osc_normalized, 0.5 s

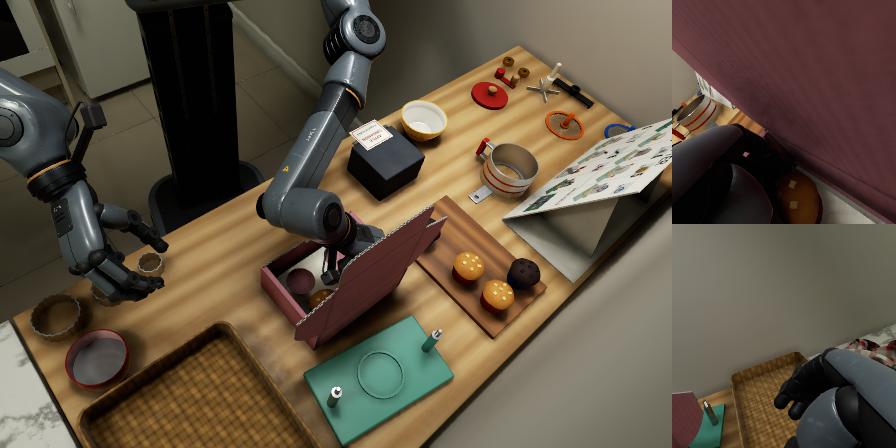R 637 -225 238, 29 64 -71, 91 -41 0, 40, tips 17 19 124, 26 75 125, 6 75 125, -13 40 67. L 671 109 42, 3 0 -100, -14 -99 -1, 39, tips 17 -8 124, 27 -84 125, 6 -43 74, -13 -40 66. Base. Camera 987 -207 819, -46 33 -82, 42 90 13

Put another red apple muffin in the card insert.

[0.000, 0.000, 0.000, 0.000, 0.000, 0.000, 0.17, 0.000, 0.000, 0.000, 0.000, 0.000, 0.000, 0.000, 0.000, 0.000, 0.000, 0.000, 0.000, 0.001, 0.005, 0.335, 0.000, 0.000, 0.000, 0.18, 0.000, 0.000, 0.000, 0.000, 0.000, 0.000, 0.000, 0.001, 0.007, 0.000, 0.000, 0.000, 0.000, 0.000, 0.000]
